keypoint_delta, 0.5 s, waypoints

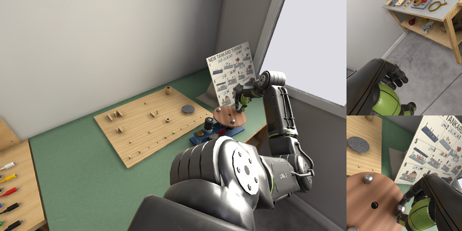R 298 470 608, 1 100 1, -16 -1 99, 4, tips 15 31 124, 17 58 125, 7 44 69, -10 40 61, -21 39 55. L -374 308 -515, -1 100 0, 91 1 42, 41, tips 15 -19 124, 21 -75 125, 4 -75 125, -13 -75 121, -28 -76 109. Base. Head -70 40. Camera 592, 0 64 77, 100 0 0

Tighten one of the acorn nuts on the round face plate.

R500500500498500504503500496t504532486i506468483m500501495r499502496l499501497 L500500500497500498504500503t500500500i500500500r500500500l500500500 B500500500
